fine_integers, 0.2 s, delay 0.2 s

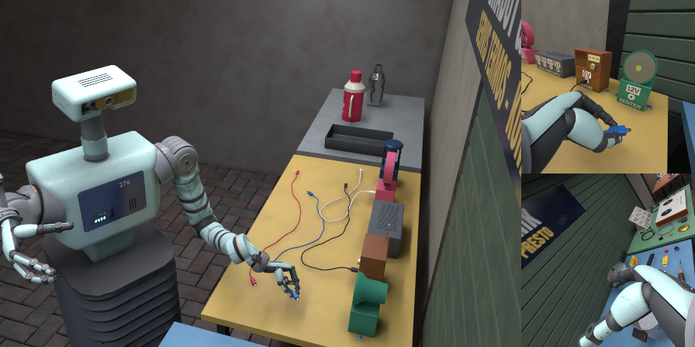R 455 -254 530, 63 77 -12, 72 -63 -28, 81, tips 13 -10 103, 18 89 104, 3 90 105. L 471 328 74, 76 -13 -64, -16 -99 1, 2, tips 12 -27 104, 15 -47 106, 6 -37 53. Base. Camera 1150 -420 1033, -65 58 -49, 67 74 1
45484,-25410,52962,-18371,-5713,-14255,8060,1260,-1034,10330,1784,8897,10428,339,8962,10529,47093,32849,7405,27680,-2119,13030,229,1221,-2715,10411,1525,-4666,10568,564,-3741,5286,0,0,0

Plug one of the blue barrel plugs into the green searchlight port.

45506,-25410,52964,-18364,-5720,-14258,8060,1258,-1031,10331,1784,8896,10429,337,8961,10529,51344,36991,6363,29239,3796,13628,0,1736,-4619,9708,1681,-2750,9665,564,-3692,5351,-7,1,-1
